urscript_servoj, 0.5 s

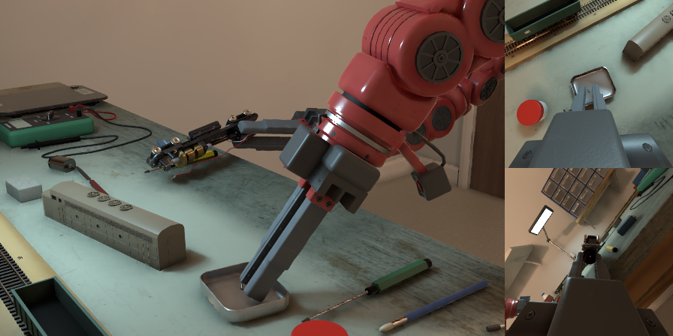R joints 4 -9 10 22 27 13 54, 492 -289 888, 98 -14 17, 7 -51 -86, 19. L joints -27 10 20 20 40 -26 -4, 711 47 872, 52 -24 -82, -42 -91 0, 12. Torso joints 736. Camera 991 447 1140, -54 -78 -32, -82 58 -3
servoj([0.0700, -0.1610, 0.1765, 0.3915, 0.4742, 0.2201, 0.9464]) # right
rq_move(195) # right
servoj([-0.4668, 0.1701, 0.3493, 0.3539, 0.6980, -0.4507, -0.0730]) # left
rq_move(218) # left
set_torso([0.736])

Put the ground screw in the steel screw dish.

servoj([0.0650, -0.1599, 0.1753, 0.3888, 0.4729, 0.2253, 0.9484]) # right
rq_move(255) # right
servoj([-0.4160, 0.1705, 0.3550, 0.3884, 0.7244, -0.4867, -0.0291]) # left
